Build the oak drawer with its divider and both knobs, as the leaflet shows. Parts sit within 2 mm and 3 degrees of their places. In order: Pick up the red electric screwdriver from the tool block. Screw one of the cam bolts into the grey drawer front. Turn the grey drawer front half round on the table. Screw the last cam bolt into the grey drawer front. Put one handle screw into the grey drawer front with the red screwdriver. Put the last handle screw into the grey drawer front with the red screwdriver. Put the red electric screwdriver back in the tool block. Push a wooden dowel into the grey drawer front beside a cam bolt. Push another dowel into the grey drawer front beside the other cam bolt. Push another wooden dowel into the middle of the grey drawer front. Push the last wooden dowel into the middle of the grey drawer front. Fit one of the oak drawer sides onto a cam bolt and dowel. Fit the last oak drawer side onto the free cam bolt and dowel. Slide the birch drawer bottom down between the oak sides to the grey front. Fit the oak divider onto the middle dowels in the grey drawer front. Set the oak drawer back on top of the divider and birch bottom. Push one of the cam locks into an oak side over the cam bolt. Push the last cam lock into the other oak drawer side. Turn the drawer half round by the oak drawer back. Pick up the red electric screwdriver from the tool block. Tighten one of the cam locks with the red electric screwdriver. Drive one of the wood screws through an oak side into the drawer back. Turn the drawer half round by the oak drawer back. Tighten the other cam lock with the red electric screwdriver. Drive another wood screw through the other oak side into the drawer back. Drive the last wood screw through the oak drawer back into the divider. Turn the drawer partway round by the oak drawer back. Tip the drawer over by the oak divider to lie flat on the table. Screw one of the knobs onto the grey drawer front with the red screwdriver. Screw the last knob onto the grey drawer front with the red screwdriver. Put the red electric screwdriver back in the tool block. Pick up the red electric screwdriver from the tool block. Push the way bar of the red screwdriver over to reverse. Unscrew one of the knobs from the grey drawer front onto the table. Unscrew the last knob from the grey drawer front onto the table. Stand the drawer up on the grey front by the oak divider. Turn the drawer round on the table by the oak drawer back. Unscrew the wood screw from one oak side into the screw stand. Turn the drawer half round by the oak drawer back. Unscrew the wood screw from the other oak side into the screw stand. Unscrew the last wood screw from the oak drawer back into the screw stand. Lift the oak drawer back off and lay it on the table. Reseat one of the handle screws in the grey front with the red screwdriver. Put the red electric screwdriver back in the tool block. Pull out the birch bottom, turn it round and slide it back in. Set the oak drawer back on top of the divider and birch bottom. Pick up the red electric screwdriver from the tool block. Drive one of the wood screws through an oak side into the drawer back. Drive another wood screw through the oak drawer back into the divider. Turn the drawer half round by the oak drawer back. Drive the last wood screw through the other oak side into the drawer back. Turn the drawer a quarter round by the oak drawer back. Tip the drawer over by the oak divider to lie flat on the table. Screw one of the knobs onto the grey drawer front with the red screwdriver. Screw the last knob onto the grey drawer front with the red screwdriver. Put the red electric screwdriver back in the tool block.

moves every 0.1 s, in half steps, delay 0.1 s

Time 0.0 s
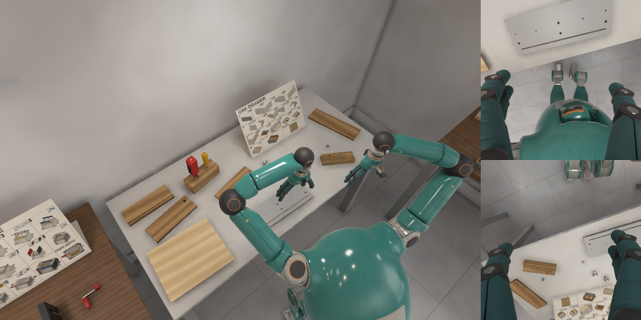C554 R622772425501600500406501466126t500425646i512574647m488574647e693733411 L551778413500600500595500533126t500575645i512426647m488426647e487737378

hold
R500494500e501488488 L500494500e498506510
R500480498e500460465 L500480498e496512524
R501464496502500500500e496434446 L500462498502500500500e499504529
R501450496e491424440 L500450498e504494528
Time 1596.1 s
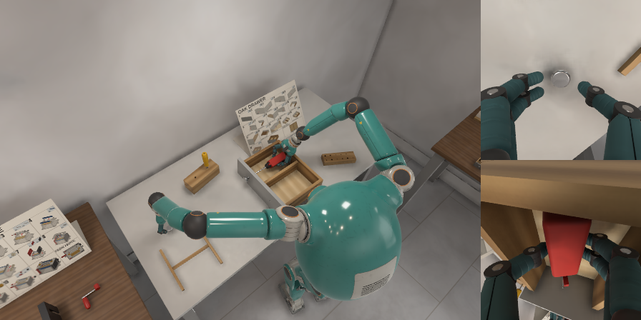C554 R542834499451587500558533426034t500478642i512530648m488530648e616727482 L407839405500600500461500408044t500531645i512469646m488470647e456745360

L498526500t500490498i500508499m500508499
L499524498t500502500i500499500m500499500
L500518498t500503501
L500510500
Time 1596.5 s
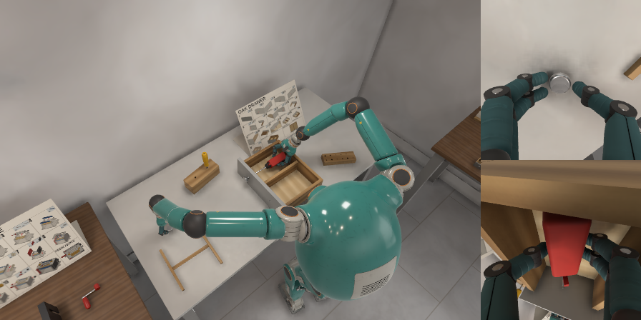C554 R542834499451587500558533426034t500478642i512530648m488530648e616727482 L407843405500600500461500408032t500524644i512475646m488475646e455747362

Rt500539477i500461483
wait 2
L500500500
L498502500
hold
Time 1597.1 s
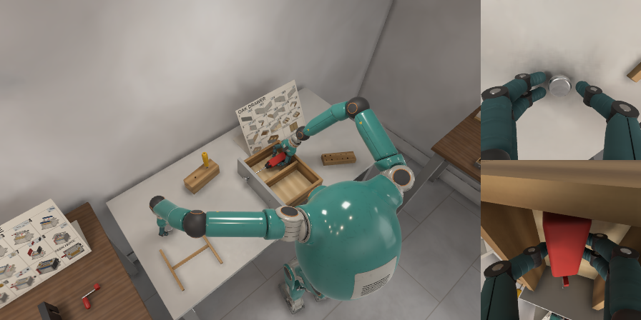C554 R542834499451587500558533426034t500478642i512530648m488530648e616727482 L407845405500600500461500408039t500529646i512472646m488472646e455748363

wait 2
Lt500491500i500508501m500508501
Lt500488500i500511501m500511501
Lt500487500i500512500m500512500
Lt500495499i500504499m500504499
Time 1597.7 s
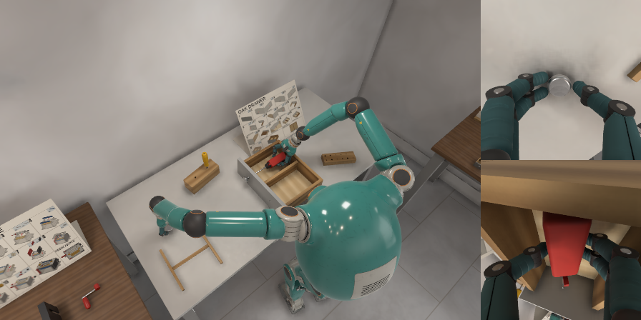C554 R542834499451587500558533426034t500478642i512530648m488530648e616727482 L406845405500600500461500408028t500522646i512477647m488477647e455748363

Lt500483492i500513495m500512495
Lt500470483i500524489m500523489
Lt500465478i500529486m500528486
hold
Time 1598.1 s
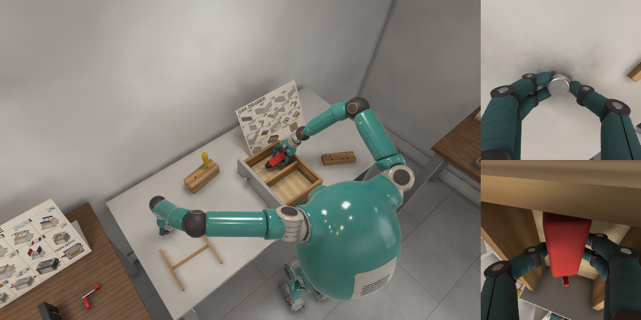C554 R542834499451587500558533426034t500478642i512530648m488530648e616727482 L406845405500600500461500408021t500519645i512480647m488480647e455748363

Lt500466479i500531485m500530486
Lt500467480
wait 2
L500490500
L500480500
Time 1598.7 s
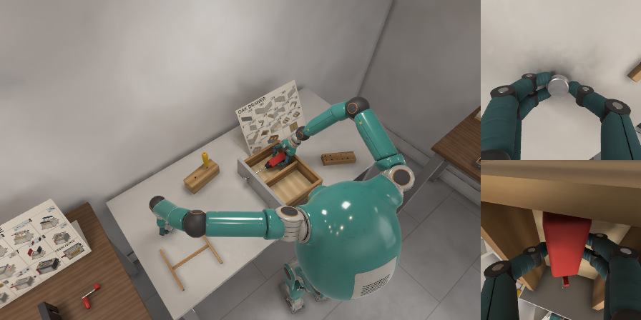C554 R542834499451587500558533426034t500478642i512530648m488530648e616727482 L406845405500600500461500408020t500517644i512480647m488480646e455748363

L500464500
L500456500
L500462500
L500474500
